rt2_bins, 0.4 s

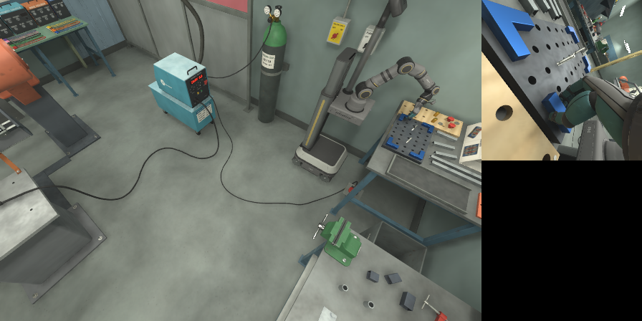R 427 98 219, -21 -2 -98, 10 -99 0, 18, tips 12 21 104, 16 53 105, 4 52 106. Base. Camera 150 -1578 1325, -36 43 -83, 78 62 -2

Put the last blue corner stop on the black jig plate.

0 128 128 127 128 128 128 236 126 102 139 128 146 136 128 136 132 128 128 128
